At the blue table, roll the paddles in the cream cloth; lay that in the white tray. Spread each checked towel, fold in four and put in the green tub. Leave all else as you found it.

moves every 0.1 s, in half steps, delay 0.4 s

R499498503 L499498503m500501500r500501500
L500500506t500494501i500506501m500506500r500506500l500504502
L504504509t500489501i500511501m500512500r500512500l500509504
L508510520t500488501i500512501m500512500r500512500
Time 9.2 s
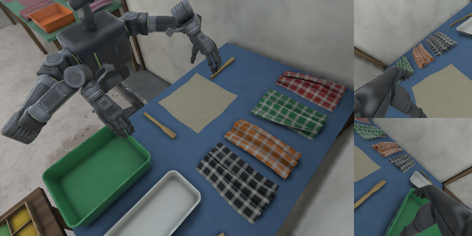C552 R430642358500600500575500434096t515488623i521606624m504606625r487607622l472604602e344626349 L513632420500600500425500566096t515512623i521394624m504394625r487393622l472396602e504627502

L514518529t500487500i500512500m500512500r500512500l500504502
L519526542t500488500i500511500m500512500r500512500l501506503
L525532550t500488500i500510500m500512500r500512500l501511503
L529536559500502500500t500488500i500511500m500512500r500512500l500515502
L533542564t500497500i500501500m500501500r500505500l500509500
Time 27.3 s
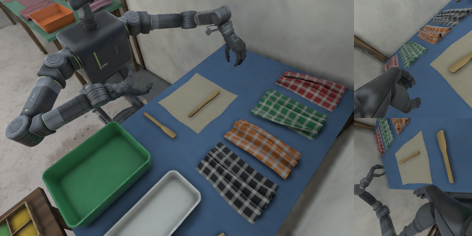C552 R449630417539476589547588503096t515488623i521606624m504606625r487607622l472604602e345634350 L552658456500600500435500576035t515478625i521429626m504429625r488428622l473426609e500638538

R594486450598542539500
R592510445596544543500
R586532441592546544500e566502512
R580552441587548548500e567502516
R568570444580548551500e565504516
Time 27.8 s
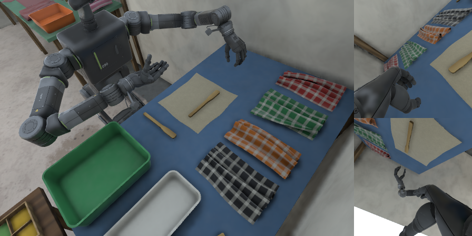C552 R473614409572437528537570561096t515488623i521606624m504606625r487607622l472604602e359635350 L552658456500600500435500576035t515478625i521429626m504429625r488428622l473426609e500638538

R550574453567544552500e559498517 L496496500
R533574465556536552500e550498516
R519566477549528551500e543496515
R508560488542522550500e538496514
R500554500539516547500e533496512
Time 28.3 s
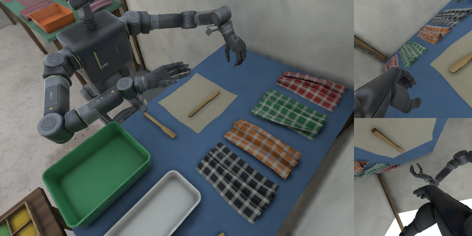C552 R493627392587475458548530583096t515488623i521606624m504606625r487607622l472604602e374636354 L552658456500600500435500576035t515478625i521429626m504429625r488428622l473426609e500638538

R493544509535510544500e527496513
R486540512537506543500e522498511
R477532514536504541500e516498508
R470530512536504541500e510498504
R463522509538504540500e505498502
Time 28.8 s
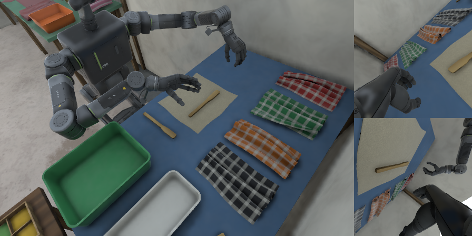C552 R497645388576530442555519581096t515488623i521606624m504606625r487607622l472604602e383635357 L552658456500600500435500576035t515478625i521429626m504429625r488428622l473426609e500638538

R455514501538506540500e499496498
R448508494538510540500e491496495
R443502487538512539500e486496493
R436494481537516537500e481496491
R433490478537516537500
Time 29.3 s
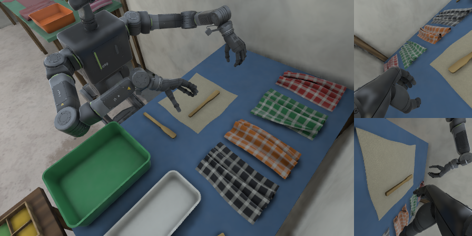C552 R490655391556569455552512584096t515488623i521606624m504606625r487607622l472604602e384634358 L552658456500600500435500576035t515478625i521429626m504429625r488428622l473426609e500638538

R434486475533516534500
R436484477530516531500
R439482478527516528500
R446480479523514525500
R454482482519510520500
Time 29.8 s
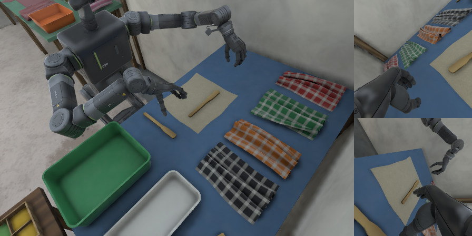C552 R474655388527594477559503580096t515488623i521606624m504606625r487607622l472604602e379633355 L552658456500600500435500576035t515478625i521429626m504429625r488428622l473426609e500638538

R462484487515508515500
R470486491512506512500
R480490493508504508500
R488494496
R495498498501500502500
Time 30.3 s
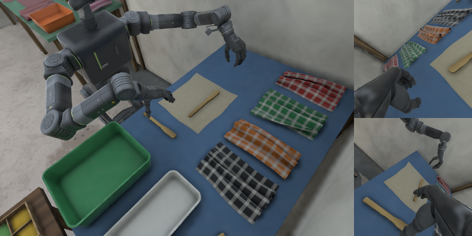C552 R460652384505600495567500574096t515488623i521606624m504606625r487607622l472604602e373632353 L552658456500600500435500576035t515478625i521429626m504429625r488428622l473426609e500638538

hold
R498498501
hold
L497498499
R497500499
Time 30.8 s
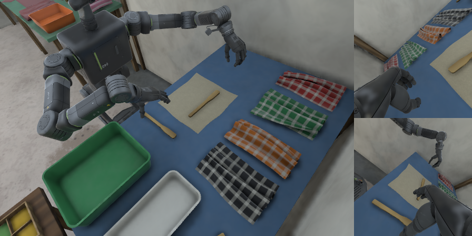C552 R457651383500600500569500572096t515488623i521606624m504606625r487607622l472604602e372631352 L552658456500600500435500576035t515478625i521429626m504429625r488428622l473426609e500638538

Re498498505 L497500499e497492499
Re495492509 Le494484500
R498498501e492484512 L498498501e490476502
Re492482512 Le489476500
Re490478513 Le487472501
Re489474515 Le487470501
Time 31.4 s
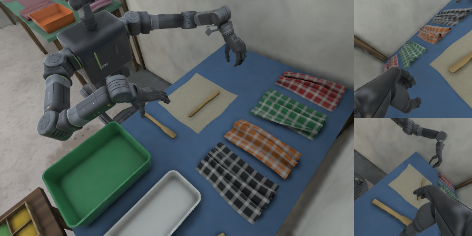C552 R457651383500600500569500572096t515488623i521606624m504606625r487607622l472604602e372631353 L552658456500600500435500576035t515478625i521429626m504429625r488428622l473426609e500637538

Re489470515 Le486468502
Re489470515 Le487468499
Re491472515 Le487468499
Re493474514 Le488468498
R498498501e493474514 L497496499e488470498
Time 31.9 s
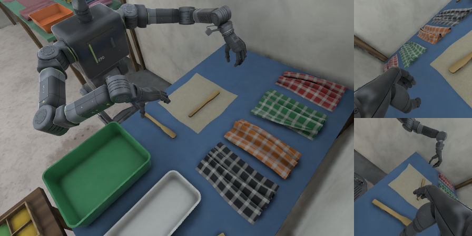C552 R457651383500600500569500572096t515488623i521606624m504606625r487607622l472604602e369625356 L552658456500600500435500576035t515478625i521429626m504429625r488428622l473426609e497630539

R496496500e494476511 Le490474498
Re495480509 Le493478499
Re496486506 L496496502e495484498
R498496501 Le496488500
R498496501
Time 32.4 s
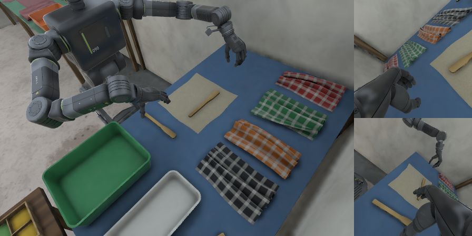C552 R457651383500600500569500572096t515488623i521606624m504606625r487607622l472604602e367618360 L552658456500600500435500576035t515478625i521429626m504429625r488428622l473426609e494622539

hold
hold
hold
hold
hold
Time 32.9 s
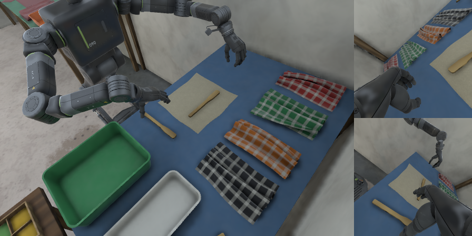C552 R457651383500600500569500572096t515488623i521606624m504606625r487607622l472604602e367616361 L552658456500600500435500576035t515478625i521429626m504429625r488428622l473426609e493620539

R497500499t500504501i500496501m500496500r500496500l500497502
R497504499t500510501i500490501m500490500r500490500l500493504
R497510499t500511501i500488501m500488500r500488500l500491504
R498514501t500513500i500488500m500488500r500488500l501491504
R498520501t500512500i500489500m500488500r500488500l501492503
R496524502t500512500i500489500m500488500r500488500l500491502
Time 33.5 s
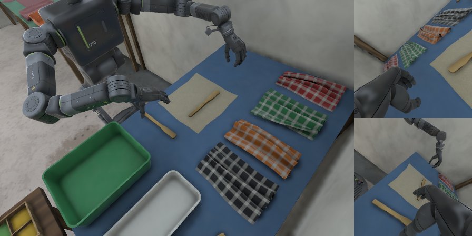C552 R457651383500600500569500572088t515495624i521597626m504599625r488599622l472599605e367616361 L552658456500600500435500576035t515478625i521429626m504429625r488428622l473426609e493620539

R496530500t500513500i500489500m500488500r500488500l500488501
R497532499t500501500i500498500m500496500r500495500l500493500
R497534499t500509499i500496499m500498499r500495500l500494500
R498534501t499500500i500497500m500498500r500498500l500498500
R498534501t500503500i500495500m500495500r500496500l500496500
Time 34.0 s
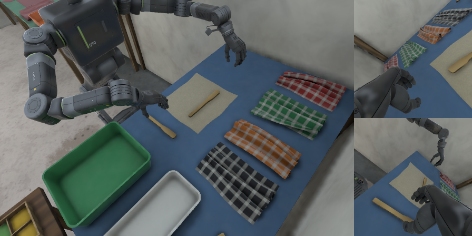C552 R457657383500600500569500572053t515513624i521581626m504581625r488581622l473584609e366619361 L552658456500600500435500576035t515478625i521429626m504429625r488428622l473426609e493619539

R498536501t500502500
R498534501t501510499i500495500m500498500
R497532499t502523495i500489498m500495499
R497528499t500502500i500498500m500499500
R498524501501500497500t499492501i500504500
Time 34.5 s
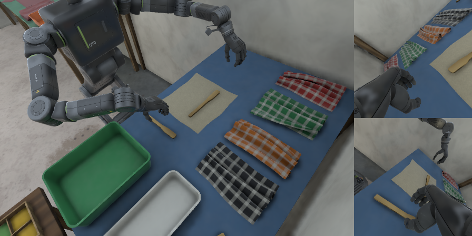C552 R457665383500600500569500572043t515517624i521575625m504576625r488576622l473577609e366623363 L552658456500600500435500576035t515478625i521429626m504429625r488428622l473426609e493619539

R498522501i500506501
R496522502
R497522499
R497522499
R497520499
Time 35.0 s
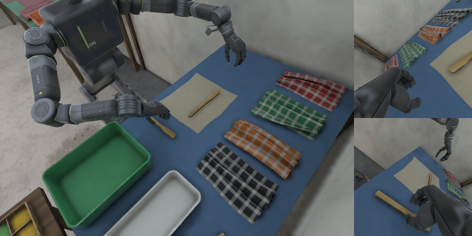C552 R457673383500600500569499572037t515521624i521573625m504574625r488575622l473577609e365626364 L552658456500600500435500576035t515478625i521429626m504429625r488428622l473426609e493619539

R498516501e503500501
R498512501
R497506499
hold
R497500499
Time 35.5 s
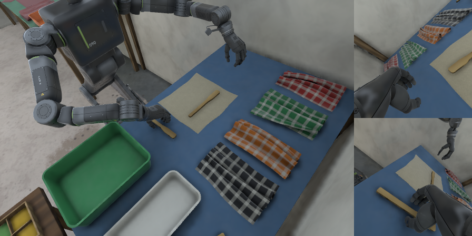C552 R457678383500600500569499572039t515520624i521574625m504574625r488575622l473577609e365629365 L552658456500600500435500576035t515478625i521429626m504429625r488428622l473426609e493619539

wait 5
R496496500
hold
hold
hold
Rt500502500i500497500m500498500r500497500l500497500
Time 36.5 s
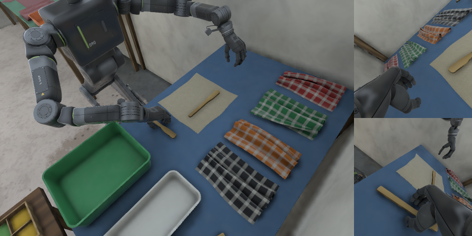C552 R457680383501600500569499572039t515520624i521574625m504574625r488575622l473577609e365628365 L552658456500600500435500576035t515478625i521429626m504429625r488428622l473426609e493619539

Rt500505500i500495500m500495500r500495500l500495500
Ri500495500r500495500l500495500
Ri500495500m500495500r500495500l500495500
Rt500503500i500495500m500495500r500495500l500495500
Ri500495500m500495500r500495500l500495500
Rt500503500i500494500m500495500r500495500l500495500
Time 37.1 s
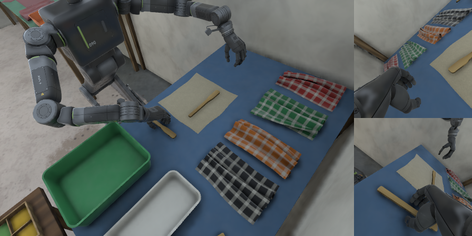C552 R457679383501600500569499572033t515523624i521570625m504571625r488571622l472573609e365628365 L552658456500600500435500576035t515478625i521429626m504429625r488428622l473426609e493619539

Rt500503500i500494500m500495500r500495500l500495500
Rt500503500i500494500m500495500r500495500l500495500
Rt501500500i500498499m499500500r500494500l500495500
Rt501507498i500496498m500500499l500496500
Rt501515496i500494497m500498498r500498499
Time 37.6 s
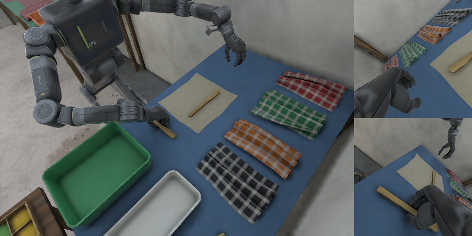C552 R457679383501600500569499572021t515527624i521562626m504563625r488564622l472565609e365628365 L552658456500600500435500576035t515478625i521429626m504429625r488428622l473426609e493619539

Rt501519495i499492498m501496499r500497499
Ri499491497
Ri499490497m500496499l500499500
hold
Ri500490497
